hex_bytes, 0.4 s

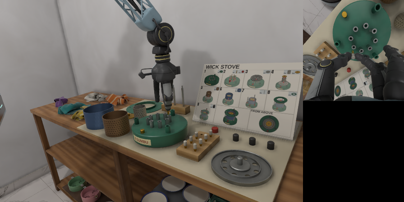R 36 255 789, 0 100 3, -9 -3 99, 6, tips 0 -17 175, 30 95 176, 0 13 178, -30 95 176. Camera 419, -3 28 96, 99 12 0

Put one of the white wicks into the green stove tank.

83D81B8967FA8027E7FFF800800800800800800800800800800800800
